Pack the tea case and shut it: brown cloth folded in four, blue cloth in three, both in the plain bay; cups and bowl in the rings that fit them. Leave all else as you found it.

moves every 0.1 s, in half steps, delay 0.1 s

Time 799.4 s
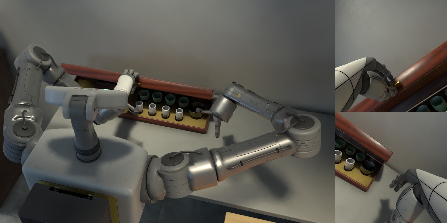C546 R554806527500600500532500595090t510498634i526604636m507604635r489543571e597721440 L464799578516571568483570431023t519448633i523405636m505413637r487405633e377735537

L498502499512500497500
L498504499515500496500e511516501
L499502498515500496500i501493499m501493500r499493500
hold
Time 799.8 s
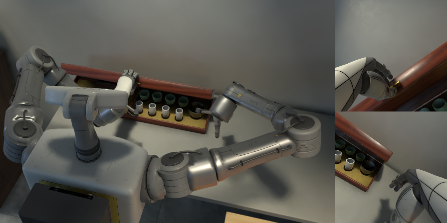C546 R554806527500600500532500595090t510498634i526604636m507604635r489543571e597721440 L464799578518565574485576437025t519448633i523404636m505410638r487404633e379738537

Li501493499m501493500r499493499
Li500493499m500493500r500493499
Li500493499m500493500r500493499
Lt499506502i501503501m500497499r503493499
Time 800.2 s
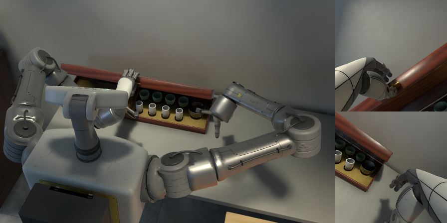C546 R554806527500600500532500595090t510498634i526604636m507604635r489543571e597721440 L465799578518563575485578439035t519448633i524394634m506400638r486394633e380739537

Lt498510503i502493498m500493499r501493498
Lm500493499r500493498
Lt499503500i500493498r498493498
Lt500500499i500493498m500493499r499493498
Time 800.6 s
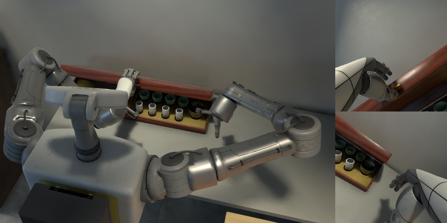C546 R554806527500600500532500595090t510498634i526604636m507604635r489543571e597721440 L465799578518563575485578439050t517457636i525389633m506394637r487387631e380739537

Lt501497499i500493498m500493499r499493498
Lt502490498m500493499r500493498
Lt502488497i501494498m500493499r499493497
Lt502488497i501494497m500493498r499494497
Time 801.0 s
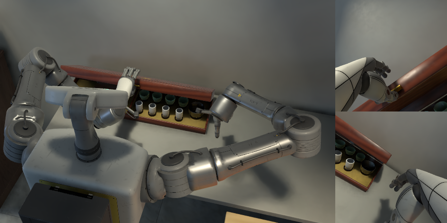C546 R554806527500600500532500595090t510498634i526604636m507604635r489543571e597721440 L464799578518563575485577438058t517456635i525380631m506385636r486377628e380739537

L498496499502500499500t502488496i501494497m500493498r499494497
Li500494497m500493498r500494497
Lt501494498i500494497m500493498r500494497
Lt500498499i500494497m500493498r500494497
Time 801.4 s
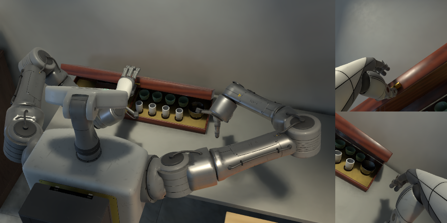C546 R554806527500600500532500595090t510498634i526604636m507604635r489543571e597721440 L464799578518563576485578439058t519448633i526373627m506376633r485369625e380739537

L498498499t500502500i501494496m500493497r500495497
L496502495498500501500t499505501i501495497m500493497r500496498
L495508491t499506501m500493497r500497498
L494516487496500501500i500499500
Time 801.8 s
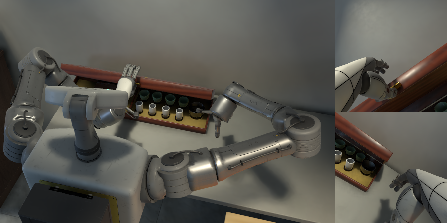C546 R554806527500600500532500595090t510498634i526604636m507604635r489543571e597721439 L464800578518563575485577438070t518452634i527366623m506367630r485363621e379740537

L494520485494500502500i500499500m500497499r500498499
L492524481494500502500t501496499i500499499m500497499
L494526479494500502500t502490497i500497498e504516499
L494528479494500502500t502488497i500497498e508512500
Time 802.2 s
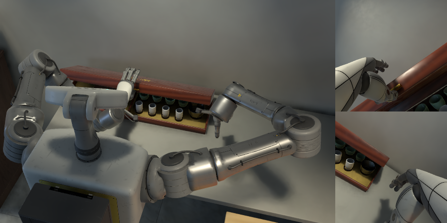C546 R554806527500600500532500595090t510498634i526604636m507604635r489543571e597721440 L463804575517566573484575436076t517456634i527365623m506363629r485361620e379742537

L494528481492500500500t502488497i500499500m500498500
L494530481492500500500t502489497i500499500
L495530483492500502500t501495499m500498500
L496530485494500502500t499505501i500498498m500497499
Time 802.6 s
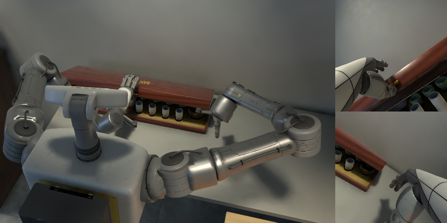C546 R554806527500600500532500595090t510498634i526604636m507604635r489543571e597721440 L463811571517570570484572432068t520444632i527362621m506360628r485361620e380745537

L494530485494500502500t499506501e504514499
L494532487492500502500t499506501m500497498e504512499
L496532487492500502500t499506501i500497498e504514499
L495530489494500500500t499505501i500497498e503520497
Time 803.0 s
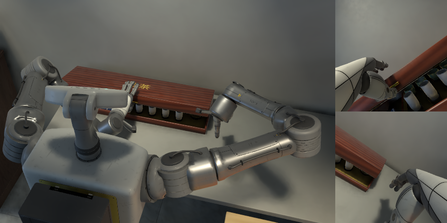C546 R554806527500600500532500595090t510498634i526604636m507604635r489543571e597721440 L462819568515574565482567428075t518451634i527364622m506356627r485361620e380750536

L495530491494500500500t500502500e501516498
L495530491492500502500t501496499i500498498
L495528491494500502500t502490497
L496524495494500502500t502488496i500498498
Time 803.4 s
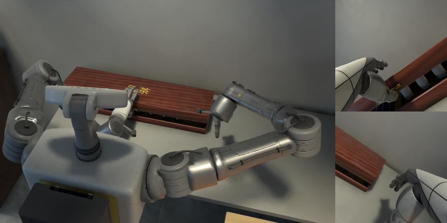C546 R554806527500600500532500595090t510498634i526604636m507604635r489543571e597721440 L461826566515577562482563425081t517456634i527362621m506356626r485361620e381754535

L497520497t502488496i500497498
L497518497496500501500t502488496i501497498
L497516497t502489496e506504500
L499512496i500498499
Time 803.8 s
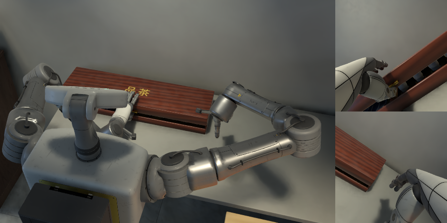C546 R554806527500600500532500595090t510498634i526604636m507604635r489543571e597721440 L461831565514579560481561423072t519446632i527361621m506356626r485361620e381756535

L499512496t500498499i500499499
L499512498t499504501
L498510499t499505501i500498498
L498508499t499505501i500498498
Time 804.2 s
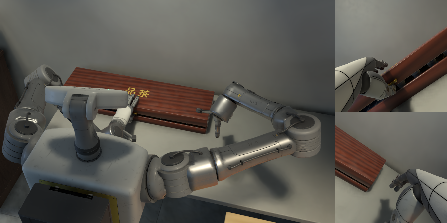C546 R554806527500600500532500595090t510498634i526604636m507604635r489543571e597721440 L461834565514579559481561423069t520444631i527361621m506356626r485361620e382757535

L497508497498500501500t499506501
L497508497i500497498
L498508499t500501500i500497498
Lt501496498
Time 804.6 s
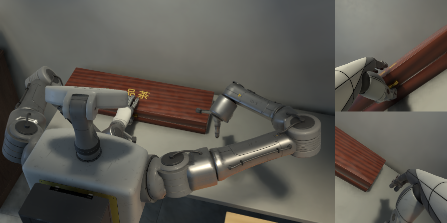C546 R554806527500600500532500595090t510498634i526604636m507604635r489543571e597721440 L461836565514580559481560423076t518451632i527363622m506356626r485361620e382759534

L498500499t501494498i500498498
hold
Lt501496499
hold
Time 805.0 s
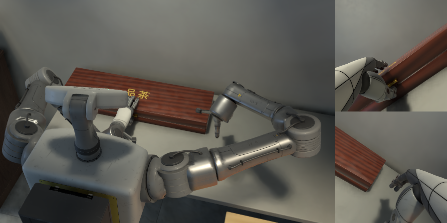C546 R554806527500600500532500595090t510498634i526604636m507604635r489543571e597721440 L461837565514580559481560422072t519446631i527362621m506356626r485361620e382760534

L497502497t500499499i501497498
L498504492t500501500
L497502488t500501500
L496500487498500499500t500500499e502496501
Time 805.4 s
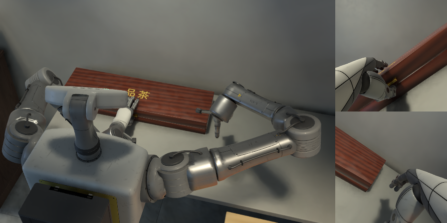C546 R554806527500600500532500595090t510498634i526604636m507604635r489543571e597721440 L461838564514580559481560422071t520445630i527361620m506356626r485361620e382760534

L494498485t500499500
L496498485498500501500
L495500489t500499500
Lt500501500
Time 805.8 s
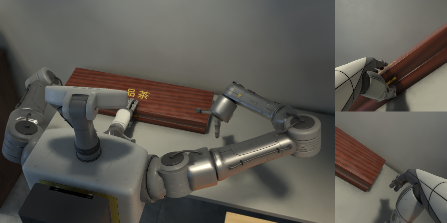C546 R554806527500600500532500595090t510498634i526604636m507604635r489543571e597721440 L460838561514581557481559422071t520445630i527360620m506356626r485361620e382760534

L498498499
hold
L499498498
Le471536486
Le440572467
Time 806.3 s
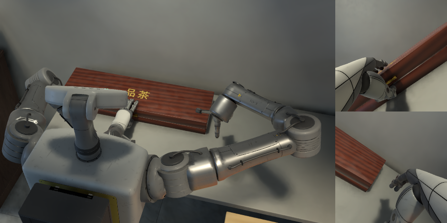C546 R554806527500600500532500595090t510498634i526604636m507604635r489543571e597721440 L460838561514581557481559421072t520446630i528360620m506356626r485361620e382760534

Le433588455
Le439590447
Le447592440
L499498498e456594434
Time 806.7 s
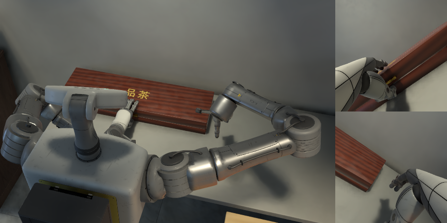C546 R553806527500600500532500595090t510498634i526604636m507604635r489543571e597721440 L460838561513581557481558421072t520446630i528360620m506356626r485361620e369776526

Le464594427
Le474592420
Le484590415
Le494588410
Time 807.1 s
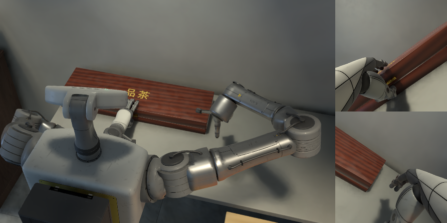C546 R554806527500600500532500595090t510498634i526604636m507604635r489543571e597721440 L460838561513581557481558421072t520446630i528360620m506356626r485361620e362796511

Le505586405
Le515582402
Le527578400
Le541572396
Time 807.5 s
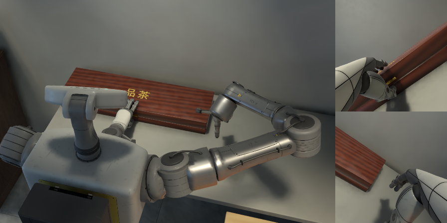C546 R554806527500600500532500595090t510498634i526604636m507604635r489543571e597721440 L460838561513581556481558421072t520446630i528360620m506356626r485361620e364818486

Le553564395
Le563556396
L498498499t499506502i499511507m500512506r501511506e572548398
L496492495t493543505i498544516m500549510r504538511e556530427
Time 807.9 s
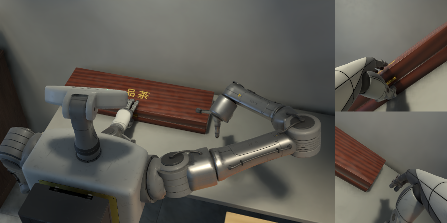C546 R554806527500600500532500595090t510498634i526604636m507604635r489543571e597721440 L460838561513581557481558421072t520446630i528360620m506356626r485361620e373827470

L494486487500500500500t492544504i497542514m500545508r503533510e523512466
L492482481t494538502i498531509m500532504r502521505
L488488479492500500500t496525499m500523501r501513502
L487482477490500501500t497518499i499511504m500515501r501505502
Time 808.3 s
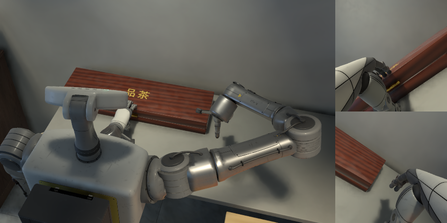C546 R554806527500600500532500595090t510498634i526604636m507604635r489543571e597721440 L459833558514580558481559422084t512490635i525391634m506389634r488393631e379831459

L486474475488500503500t498515499i499505504m500508502r500497501
L484466473488500503500t498511498i499502502m500500501r500492500
L481458476488500503500t499506499i500492499m500490501r500491499
L475460480488498503500i500490497m500489499
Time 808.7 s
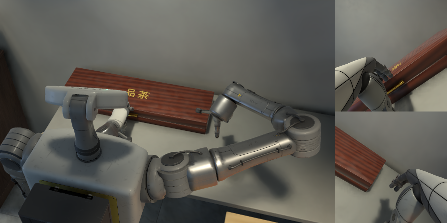C546 R554806527500600500532500595090t510498634i526604636m507604635r489543571e597721440 L457828554513584553480554418093t509507634i524398637m506399636r489392632e378831459

L472462483488498503500m500491499
L470462484490500501500i500495499e490494522
L468462484490500501500e488492522
L466464485490500503500
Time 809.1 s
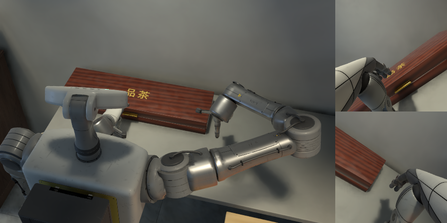C546 R554806527500600500532500595090t510498634i526604636m507604635r489543571e597721440 L451820550511588546479547414104t509510633i525388635m506388635r489387631e377830462

L466464485488500503500
L467466487488500503500
L467468487490500503500
L465468487490500503500
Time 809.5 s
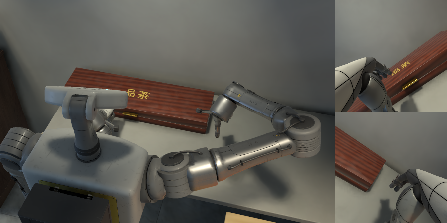C546 R554806527500600500532500595090t510498634i526604636m507604635r489543571e597721440 L445813547510592538478540411104t509510633i525388635m506387635r489387631e375829466

L463468488490500503500
L461470488490500503500
L460472491490498503500
L462474492490498503500
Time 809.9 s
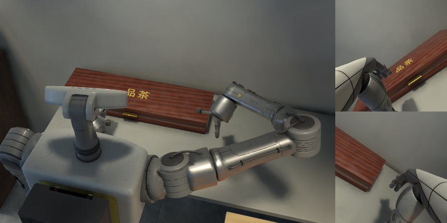C546 R554806527500600500532500595090t510498634i526604636m507604635r489543571e597721440 L437807544508594532477533408104t509510633i525388635m506387635r489387631e374827469

L467478493492500502500
L474482495494500502500
L480486495496500501500
L487492498
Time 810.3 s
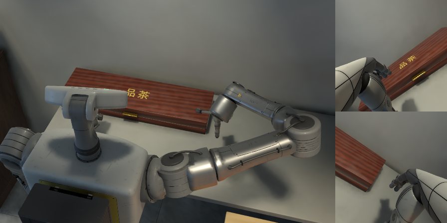C546 R554806527500600500532500595090t510498634i526604636m507604635r489543571e597721440 L430802543507596526477527406104t509510633i525388635m506387635r489387631e372826474

L493496498
hold
hold
hold
hold
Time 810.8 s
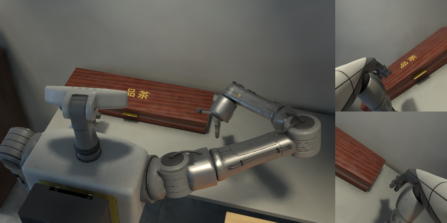C546 R554806527500600500532500595090t510498634i526604636m507604635r489543571e597721440 L429802542506596526477527406104t509510633i525388635m506387635r489387631e372825474

hold
L499500498
hold
L498500499
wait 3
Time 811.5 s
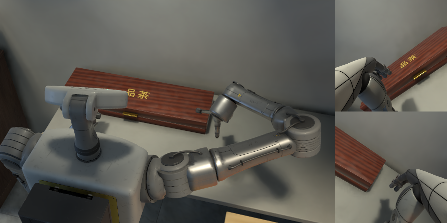C546 R554806527500600500532500595090t510498634i526604636m507604635r489543571e597721440 L429802542506596526477527406104t509510633i525388635m506387635r489387631e372826474

hold
hold
hold
hold
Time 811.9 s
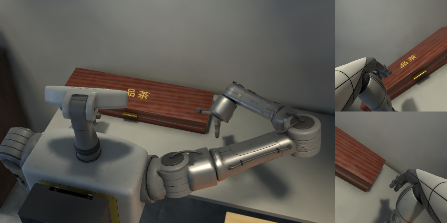C546 R554806527500600500532500595090t510498634i526604636m507604635r489543571e597721440 L429802542506596526477527406104t509510633i525388635m506387635r489387631e372826474

done
